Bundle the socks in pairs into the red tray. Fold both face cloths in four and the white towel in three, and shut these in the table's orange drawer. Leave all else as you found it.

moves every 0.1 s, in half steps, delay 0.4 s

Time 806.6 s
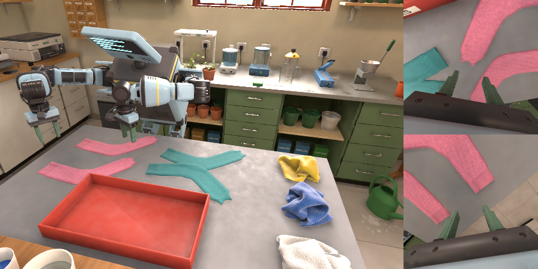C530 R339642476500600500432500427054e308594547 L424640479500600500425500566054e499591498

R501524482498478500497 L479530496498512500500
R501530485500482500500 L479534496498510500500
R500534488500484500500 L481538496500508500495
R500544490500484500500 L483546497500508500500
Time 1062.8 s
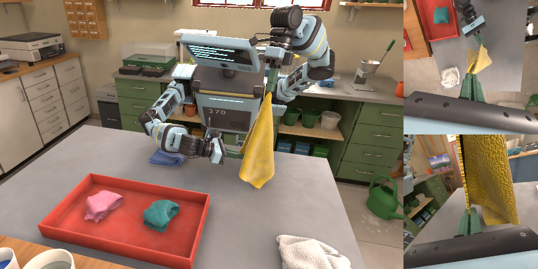C530 R543639447596527509509500400003e445632503 L557568442487597480555524580003e616558489

R446470504493510518500 L500506492498498500500
R444470505494510520500 L500506492
R444468505494510520500 L501504494498498502500
R446468504494512520500e462448526 L500504492
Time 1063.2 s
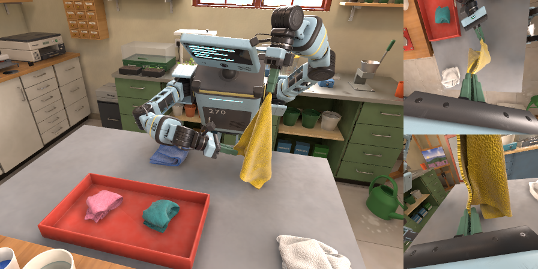C530 R535635448593536504505498400003e438626505 L557568441486597479555525580003e617559489

R449468502494512520500e468446524 L502506489498496502500
R451468501494510520500e476450521 L500508490
R455470500494510522500e483450518 L500510490498496502500
R457470498494512523500e485450519 L500510490
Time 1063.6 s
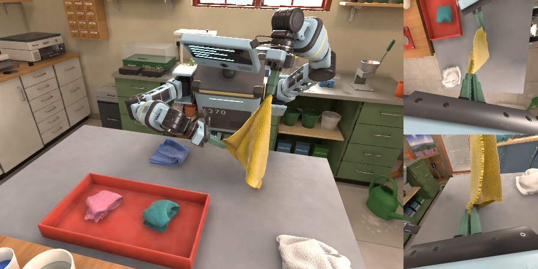C530 R523628449587549495498493400003e429616510 L557569439486596477553527580003e617559488

R458468496494512523500e491446518 L500512488499496504500
R460470495494512523500e495450515 L497514486499496504500
R460470493495512525500 L497516486499496504500
R460470493495512527500 L497516486499496504500
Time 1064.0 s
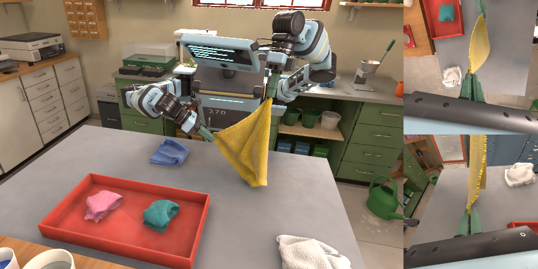C530 R513621449578561486491488401003e423605515 L557571437485596476551528581003e618560488

R462470493495512527500 L499520486499496504500
R466466492495512525500 L499518486499496504500
R468466490495512525500 L499518484499496504500
R471466489495512527500 L497518484499496504500
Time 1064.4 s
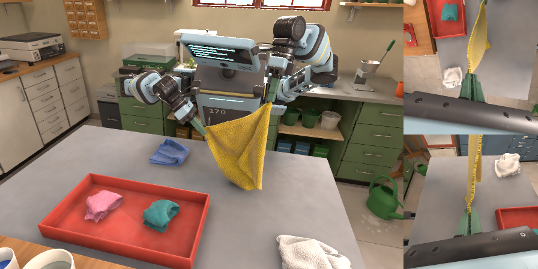C530 R504615448564573477485482403003e422595518 L557574434483595475548530582003e619562487

R473466487497512527500 L497520484499496504500
R475464486497512527500e531450502 L499518484499496504500
R479462484497512527500 L497520482499496504500
R481458483497512529500 L497520482498496502500
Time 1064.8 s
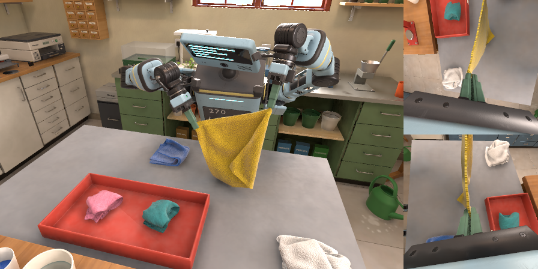C530 R496607446547583469481475405003e424585520 L556578431480594474544533583003e621564485

R480458481499512529500e548472483 L497520482498496502500e502520487
R482458481499512529500e547484479 L497520482498496502500e502524487
R484462483499510525500e545488479 L497520484498496502500e502518489
R487468486498508521500 L497514486498498502500
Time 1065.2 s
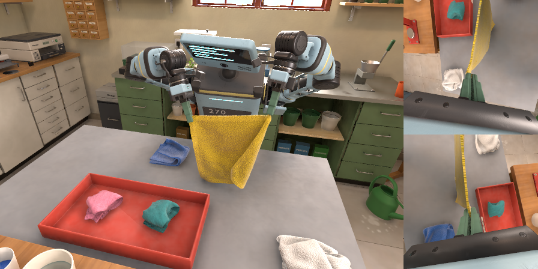C530 R491599443526590464479469407003e430575520 L556582427478594472541534584003e622567484

R491480494498506513500 L498508492498498502500
hold
R498500498
hold
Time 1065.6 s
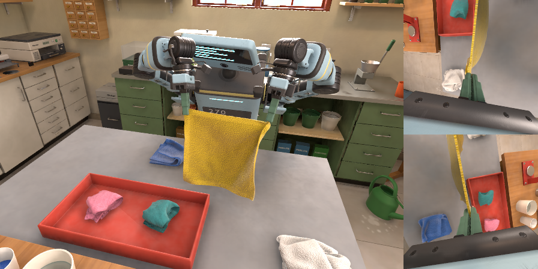C530 R487590439504593463478465409003e442569515 L555587423477593471538536585003e622571481

hold
hold
hold
hold
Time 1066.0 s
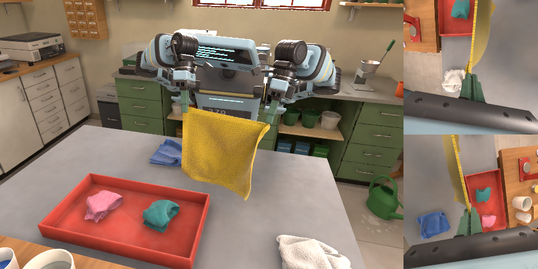C530 R487589438502593463478464409003e443569515 L555587423477593470537537585003e622572481

hold
hold
hold
hold
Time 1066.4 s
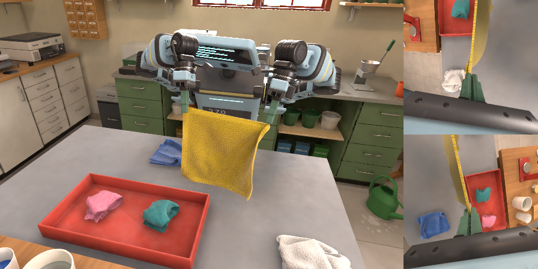C530 R487589439502593463478464409003e443569515 L555587423477593470537537585003e622572481

hold
hold
hold
hold
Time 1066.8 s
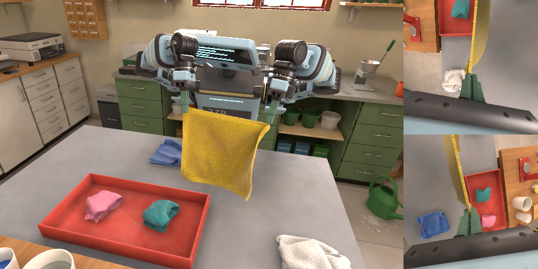C530 R487589439502593463478464409003e443569515 L555587423477593470537537585003e622572481

hold
hold
hold
hold
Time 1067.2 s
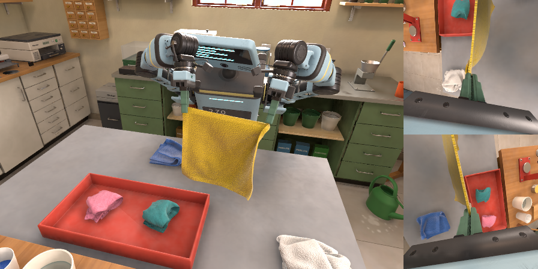C530 R487589438502593463478464409003e443569515 L555587423477593470537537585003e622572481

hold
hold
hold
hold
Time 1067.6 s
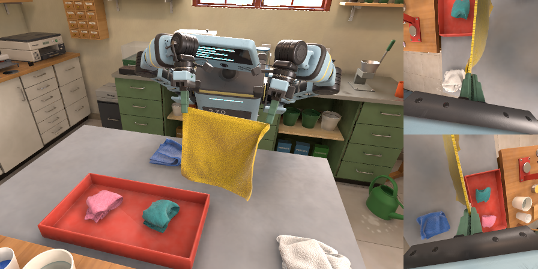C530 R487589438502593463478464409003e443569515 L555587423477593470537537585003e622572481

hold
hold
hold
hold
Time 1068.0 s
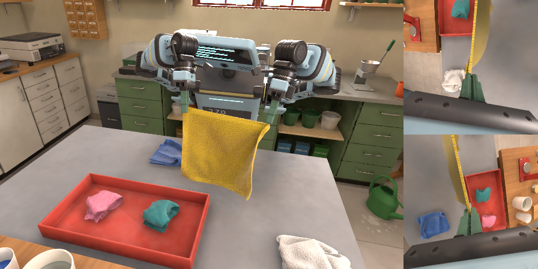C530 R487589438502593463478464409003e443569515 L555587423477593470537537585003e622572481

hold
hold
hold
R502510512502500502500 L504508511502500498500
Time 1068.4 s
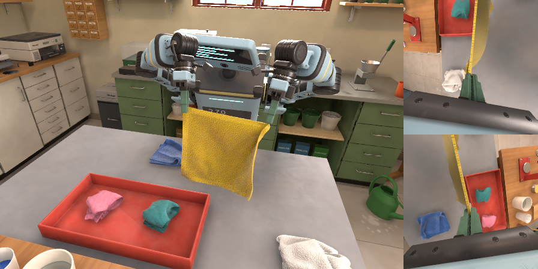C530 R487589438502593463478464409003e443569515 L555587423477593470537537585003e622572481

R505522524506500501500 L507516525506498497500
R506528531508500500500 L508520531507498497500
R506528533510500500500 L508520533507498497500
R507530535511500502500 L509522537507498497500
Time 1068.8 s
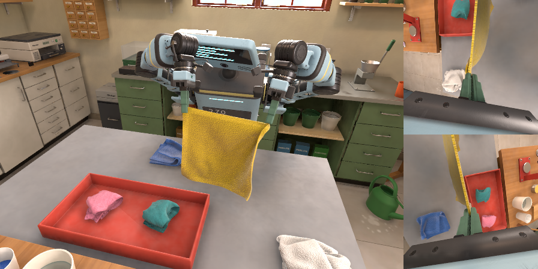C530 R487589439502593463478464409003e443569515 L555587423477593470537537585003e622572481

R507532535511500502500 L510522539507496497500
R507532537510500500500 L510524539509498496500
R508534539512500500500 L510526539509498496500
R508534539512502500500e489504504 L510526539509498496500
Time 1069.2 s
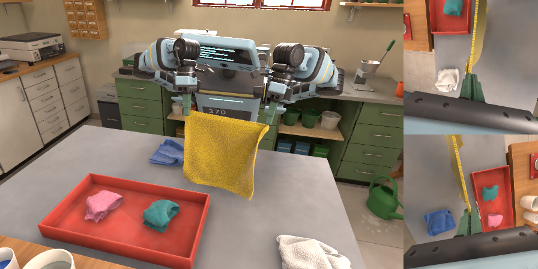C530 R488595445501595469478470407003e440570516 L556592430479594474537532587003e626573482

R507534537510500500500 L510526539509500496500
R508532539510500500500 L510528539509500496500
R508534539512500500500 L510530541507500497500
R510532539512500500500 L510532541507500497500
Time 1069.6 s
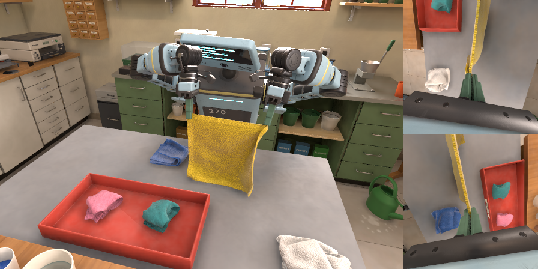C530 R490603453501597476478477405003e437573517 L558597438482596480536526590003e630574483

R510534539512500500500 L510534543509502496500
R508534539512500500500 L510534543509500496500
R508534541512500498500e489508504 L510534543509500496500
R508534541512500498500 L510536543509500496500e520510506
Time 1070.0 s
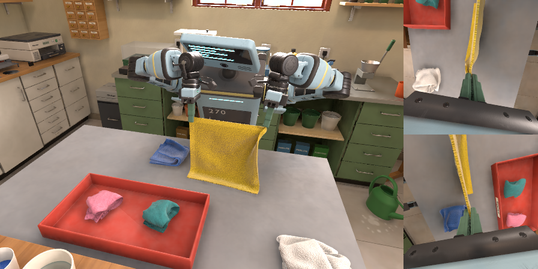C530 R492611463501599485478485404003e433575517 L561604448485598486537519591003e636577484

R508534541512500500500 L511536545510502498500e518508507
R510534541512500500500 L511536545510500498500e517512505
R510534543512500498500 L511536545511500496500e515512503
R508532541512500498500 L510534543511500496500e513510504
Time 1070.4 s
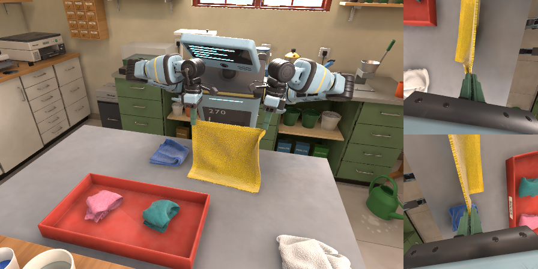C530 R494617470502600492478492403003e431577518 L562611456487599492538513592003e639579484

R508532541512500498500 L510534543511502496500
R508534543512500500500 L511534545512502498500
R508534543512500500500 L511534547512502498500
R511534545514500497500 L511536549511502496500
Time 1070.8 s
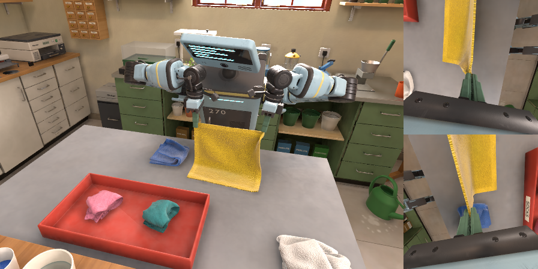C530 R496624479503600500478501402003e429579518 L565619466489599499538505592003e643582486

R511534547514500497500 L511536549513502495500
R509534547514498499500 L511536549514504497500
R509534547514498499500e496510499 L512536551516506497500
R509534547514500497500 L511534549514506497500
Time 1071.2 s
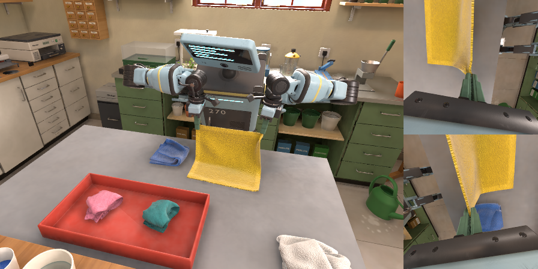C530 R498631488504600508478509403003e427583518 L567626476491599507539497592003e646585486

R509532547512500498500 L511534549514504497500
R509532545512500498500 L511534549513504495500
R510530543512500500500 L511532547513506495500e504510499
R510528539512500500500 L510530543514506497500e506510501
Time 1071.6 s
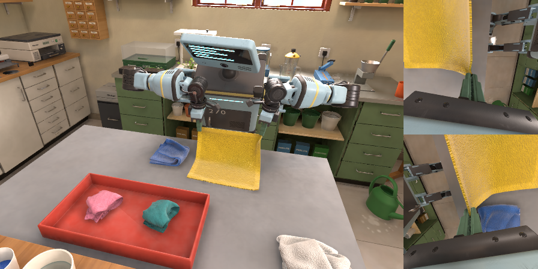C530 R501639499505598518479519404003e426586517 L569634486494598517542487590003e648589487

R507526537512500498500 L510528539512504498500e506510501
R506524533510500498500 L509526535512504498500
R506520529508500498500 L508522531510504498500
R503512518 L506512519
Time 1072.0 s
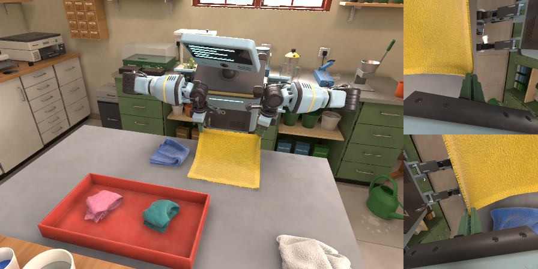C530 R503646508506596527479527406003e426590516 L571641496497596527545478586003e650592487

R501504506502500500500 L503504506
hold
hold
L500500500
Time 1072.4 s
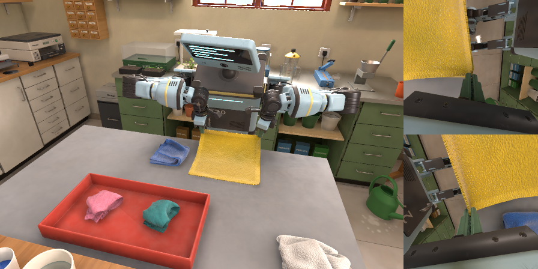C530 R504650515507594533479534408003e426594515 L573646503498594534547471583003e651595487

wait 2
R498488488498500500500 L497488486498498498500
R495476476496500501500 L494476471496496499500
R494470471496500501500 L492468461494496499500
R494470469496500503500 L494466458493496497500
R494472467496500503500e506482501 L494468456493496497500
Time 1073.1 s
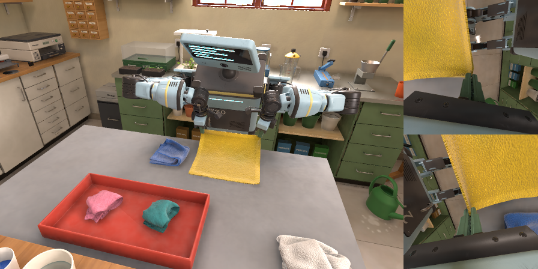C530 R504651515508594533479534408003e425594515 L573647504498594534547471583003e651595487

R493474463496500501500e505480503 L492474457495496497500
R492480461e508490498 L491480455497496496500
R492488461 L491486455499494496500
R492492457 L491488453
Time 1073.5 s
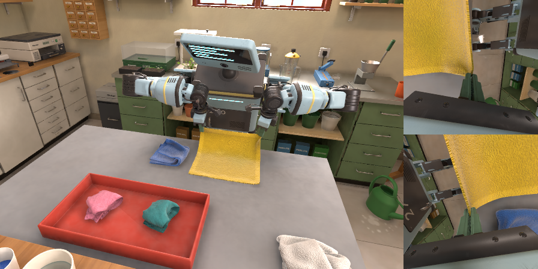C530 R503645509507595530479531407003e426591515 L572640496498595530544474586003e649592486

R491492455502500500500 L491490451501496496500
R491492455504500499500 L491492451503494495500
R491494455 L491494453503494495500
R491496455502500500500 L491496453503496495500
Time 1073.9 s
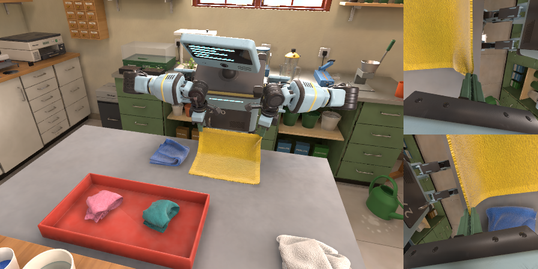C530 R502641501507596529479529407003e427589515 L570636487499596528541475588003e646590484

R492500457504500499500e514500489 L491500455503496495500e475494488
R492506459506500499500 L491506455504496497500
R492510459506500499500 L491512455506496497500
R492516459508500498500 L492520457507496495500
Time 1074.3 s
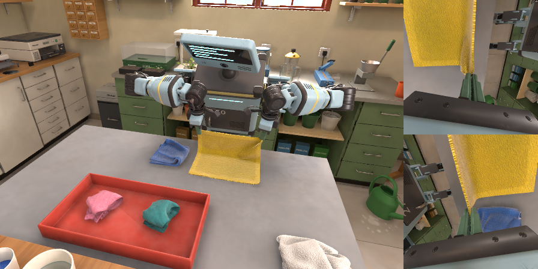C530 R500639491507595531479531407003e429591513 L568634476501595530537472589003e641590481

R492522459508500498500 L492524459507496495500
R492526461510500498500 L492528461507496495500
R493528463510500498500 L492532461509498496500
R494528467510500498500 L493534463509498496500
